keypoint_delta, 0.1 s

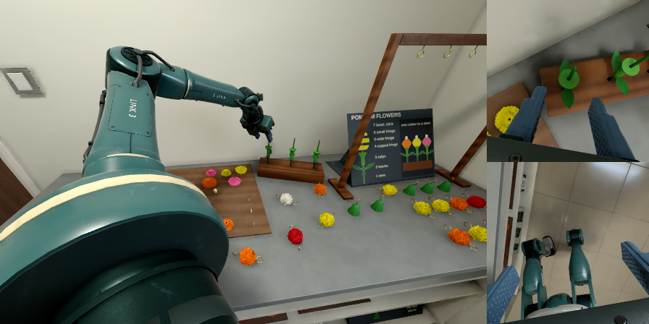R 380 123 -5, 0 100 0, 58 0 -82, 110. L 81 306 666, 35 81 47, 82 -1 -58, 47. Base. Head 55 32. Camera 497, 0 54 84, 100 0 0

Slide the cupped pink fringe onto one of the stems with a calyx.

R500500500500500501500500501 L464484484511500480507500502 B500500500
